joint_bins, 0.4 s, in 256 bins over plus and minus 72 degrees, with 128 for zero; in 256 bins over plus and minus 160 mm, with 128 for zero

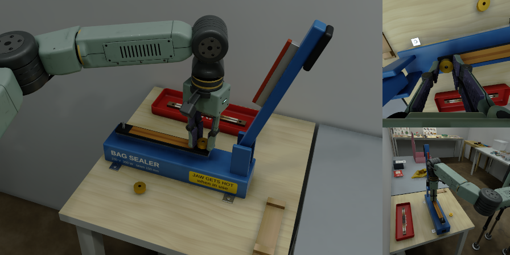R joints 1 97 83 88 83 97 120, 617 -401 108, 0 0 -100, 51 86 0, 26. Torso joints 618. Base. Camera -114 -377 736, 77 0 -63, 3 -100 3

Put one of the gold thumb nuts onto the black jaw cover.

128 126 126 128 130 129 194 35 128 128 128 128
